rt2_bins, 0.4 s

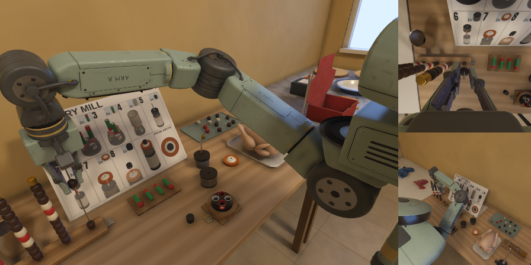R 635 405 187, 24 0 -97, 1 -100 0, 18. Base. Camera 153 421 510, 67 -55 -50, -65 -75 -5

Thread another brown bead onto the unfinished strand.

0 126 128 73 129 88 128 225 128 128 128
